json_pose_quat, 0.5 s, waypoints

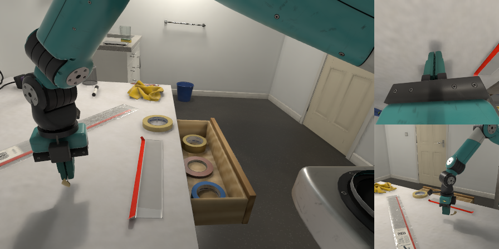R 678 -388 203, 1 -3 -100, -96 -26 0, 2. Camera 485 17 526, -14 -89 -44, -99 12 9
{"arm": {"position": [0.678, -0.388, 0.203], "rotation": [0.007, 0.795, -0.606, 0.012], "gripper": 0.002}}

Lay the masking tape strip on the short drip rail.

{"arm": {"position": [0.676, -0.382, 0.222], "rotation": [0.006, 0.795, -0.606, 0.012], "gripper": 0.000}}
